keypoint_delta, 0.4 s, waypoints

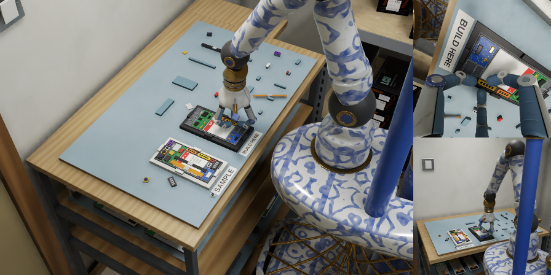R 43 1090 1046, -1 100 0, -86 0 51, 20, tips 0 -19 132, 15 9 133, -16 9 132. Base. Camera 1120, -2 74 67, 100 3 0

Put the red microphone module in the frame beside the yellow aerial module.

R500497500504499497496499503t500498501i502501500m498501500 B500500500
